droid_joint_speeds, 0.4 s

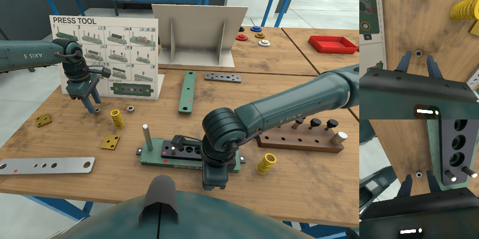R joints 90 35 -108 133 -103 77 20, 286 -99 883, 0 0 -100, 98 -18 0, 38. L joints 99 28 -126 58 -66 68 -77, 596 270 891, 0 0 -100, -98 18 0, 42. Torso joints 397. Base. Head -5 48. Camera 108 -7 1323, 67 -6 -74, -9 -100 0

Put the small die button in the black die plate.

[-0.05, -0.01, -0.04, -0.03, -0.08, -0.03, 0.00, 0.66, 0.00, 0.00, 0.00, 0.00, 0.00, 0.00, 0.00, 0.62, 0.000, 0.000, 0.000, 0.000, 0.00, 0.00]
